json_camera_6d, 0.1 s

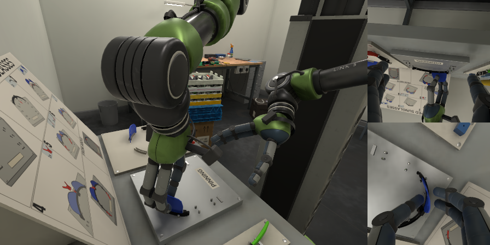R -32 135 346, -10 94 33, -43 26 -86, 15, tips 0 -17 145, 12 16 146, -12 16 147. L 119 82 451, -80 61 -2, 38 47 -80, 126, tips 0 75 145, 12 -74 147, -12 -74 147. Base. Camera 313, 4 -90 -43
{"right": {"position": [-0.032, 0.135, 0.346], "rotation": [0.896, 0.232, -0.379, -0.432, 0.256, -0.865], "gripper": 0.015, "thumb": [0.000, -0.017, 0.145], "index": [0.012, 0.016, 0.146], "middle": [-0.012, 0.016, 0.147]}, "left": {"position": [0.119, 0.082, 0.451], "rotation": [0.475, 0.645, 0.598, 0.376, 0.466, -0.801], "gripper": 0.126, "thumb": [0.000, 0.075, 0.145], "index": [0.012, -0.074, 0.147], "middle": [-0.012, -0.074, 0.147]}, "base": [0.000, 0.000, 0.000]}

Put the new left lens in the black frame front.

{"right": {"position": [-0.033, 0.117, 0.341], "rotation": [0.907, 0.223, -0.357, -0.407, 0.244, -0.880], "gripper": 0.016, "thumb": [0.000, -0.016, 0.145], "index": [0.012, 0.016, 0.146], "middle": [-0.012, 0.015, 0.147]}, "left": {"position": [0.119, 0.082, 0.451], "rotation": [0.475, 0.646, 0.598, 0.376, 0.465, -0.801], "gripper": 0.126, "thumb": [0.000, 0.075, 0.145], "index": [0.012, -0.074, 0.147], "middle": [-0.012, -0.074, 0.147]}, "base": [0.000, 0.000, 0.000]}
